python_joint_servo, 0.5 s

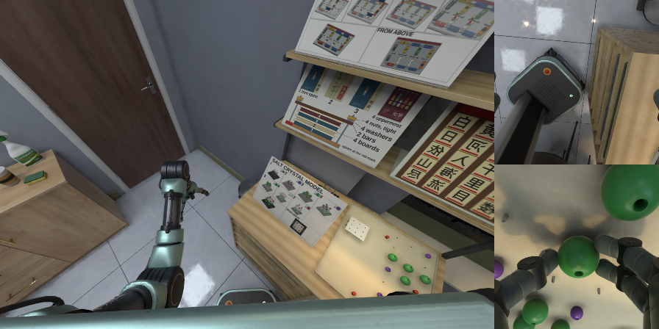R joints -44 45 57 123 -17 -160, 94 -623 811, 33 -9 -94, 26 97 0, 28, tips 0 -23 145, 12 22 147, -12 23 146. L joints 13 -4 100 -5 -113 136, 474 212 1045, 0 0 -100, 73 -68 0, 126, tips 0 75 145, 12 -74 147, -12 -74 147. Torso joints 940. Base. Camera 129 -6 1699, 66 -3 -75, -4 -100 0
right.servo_j([-0.770, 0.780, 1.003, 2.146, -0.295, -2.784])
right.gripper.move(0.028)
right.move_thumb(0.000, -0.023, 0.145)
right.move_index(0.012, 0.022, 0.147)
right.move_middle(-0.012, 0.023, 0.146)
left.servo_j([0.228, -0.078, 1.741, -0.080, -1.970, 2.377])
left.gripper.move(0.126)
left.move_thumb(0.000, 0.075, 0.145)
left.move_index(0.012, -0.074, 0.147)
left.move_middle(-0.012, -0.074, 0.147)
torso.move(0.940)
base.move(0.000, 0.000, 0.000)

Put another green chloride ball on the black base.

right.servo_j([-0.988, 0.932, 1.257, 2.153, -0.163, -2.579])
right.gripper.move(0.014)
right.move_thumb(0.000, -0.018, 0.144)
right.move_index(0.012, 0.018, 0.146)
right.move_middle(-0.012, 0.020, 0.146)
left.servo_j([0.229, -0.077, 1.740, -0.079, -1.970, 2.377])
